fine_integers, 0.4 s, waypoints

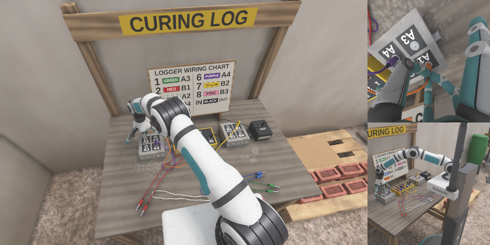R 680 295 110, 0 0 -100, 100 7 0, 1, tips 0 -9 133, 107 -35 134, 5 6 134, -6 7 133, -109 -36 133. Base. Camera 17 175 976, 64 -12 -76, -18 -98 0
67975,29522,11007,21435,22925,13,132,0,-874,13304,10653,-3483,13440,547,594,13440,-608,688,13332,-10885,-3560,13288,0,0,0

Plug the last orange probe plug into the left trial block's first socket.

67789,29408,9253,21442,22940,-53,0,0,150,12719,10133,-3264,13807,-174,-224,12887,-45,77,12775,-10593,-3428,13469,-2,-11,0
